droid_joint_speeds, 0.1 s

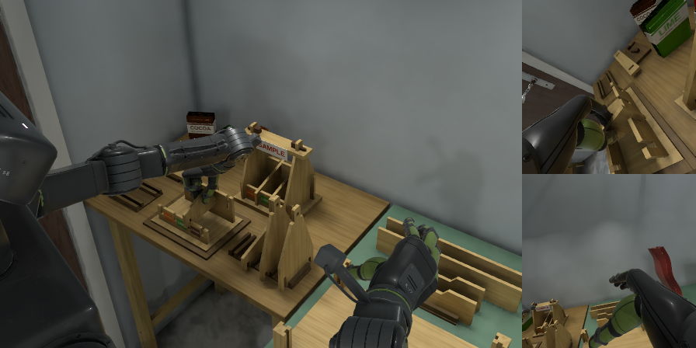R joints 24 58 1 129 -114 53 -117, 475 -209 445, 36 76 -55, 92 -18 35, 96, tips 15 -12 123, 21 106 124, 4 106 125, -13 107 122, -28 104 102. L joints 65 25 -63 32 32 -102 106, 549 434 97, -19 -3 -98, 27 -96 -3, 2, tips 16 -39 125, 25 -56 125, 8 -56 126, -10 -43 56, -22 -41 51. Torso joints 470. Base. Camera 5 -589 1027, 47 65 -60, 79 -61 -4

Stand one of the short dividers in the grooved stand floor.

[0.00, 0.00, 0.00, 0.00, 0.00, 0.00, 0.00, 0.00, 0.000, 0.000, 0.000, 0.000, 0.000, 0.000, 0.000, 0.000, 0.000, 0.000, 0.000, 0.000, 0.000, 0.000, 0.000, 0.00, 0.00, 0.00, 0.00, 0.00, 0.00, 0.00, 1.00, 0.000, 0.000, 0.000, 0.000, 0.000, 0.000, 0.000, 0.000, 0.000, 0.000, 0.000, 0.000, 0.000, 0.000, 0.000, 0.000, 0.000, 0.000, 0.00]
